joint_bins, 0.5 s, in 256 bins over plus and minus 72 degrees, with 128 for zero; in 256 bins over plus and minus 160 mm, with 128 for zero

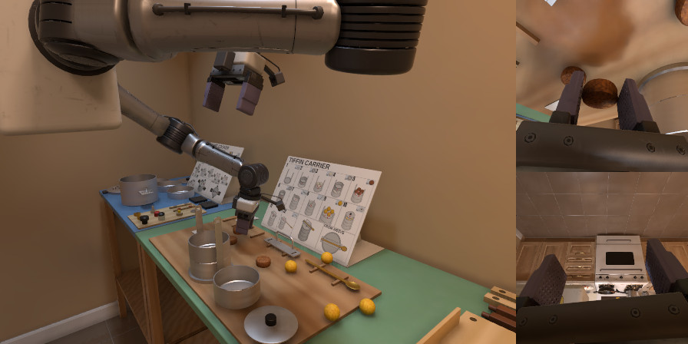R joints 79 52 -68 140 117 -104 81, 277 -196 1332, -36 0 -93, 18 -98 -7, 94. L joints 54 14 -92 77 61 -84 19, 453 48 952, -13 16 -98, -75 -66 -1, 42. Torso joints 674. Base. Camera -31 -741 1331, 55 81 -21, 82 -57 -3

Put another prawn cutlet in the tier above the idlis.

128 128 128 128 128 128 128 255 131 123 128 156 130 111 154 111 128 128 128 128
